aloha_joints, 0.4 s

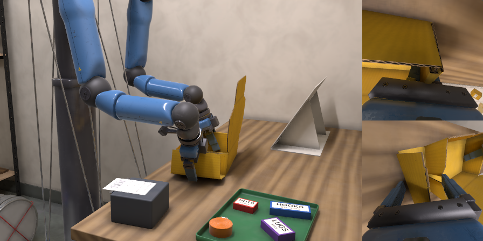R joints 5 5 84 34 -97 -11, 445 -127 54, -7 57 -82, -11 81 57, 94. L joints -14 -16 103 -14 -66 23, 412 178 23, 41 12 -90, -12 99 8, 17. Torso joints 770. Base. Camera 850 -1165 454, -39 89 -23, 91 41 1
[-0.252, -0.280, 1.805, -0.239, -1.149, 0.408, 0.18, 0.095, 0.089, 1.473, 0.598, -1.693, -0.191, 1.00, 0.770, 0.000, 0.000, 0.000]

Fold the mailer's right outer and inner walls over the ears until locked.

[-0.258, -0.268, 1.734, -0.287, -1.099, 0.454, 0.15, 0.075, 0.096, 1.451, 0.593, -1.672, -0.181, 1.00, 0.768, 0.000, 0.000, 0.000]
